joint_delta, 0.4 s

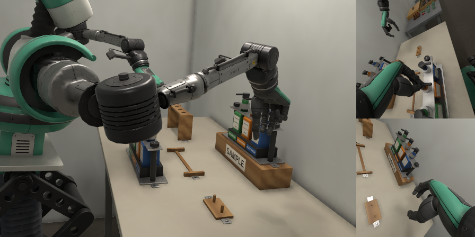R joints 98 84 -77 101 97 -67 -8, 509 -387 1038, 0 -1 -100, 91 42 0, 45, tips 15 17 125, 24 77 126, 6 77 126, -9 40 66, -21 39 59. L joints 121 52 -104 127 105 -48 -2, 374 24 1006, 0 0 -100, -27 96 1, 0, tips 15 -39 125, 24 -51 125, 6 -54 126, -10 -40 66, -21 -39 60. Torso joints 232. Base. Camera -92 -1017 1293, 48 84 -27, 88 -48 6

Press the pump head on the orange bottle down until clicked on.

R499499499499500501499500t500500500i500500500m500500500r500500499l501500500 L492498488501485512502500t501489497i499504498m500505497r500500497l500500497 B500500500
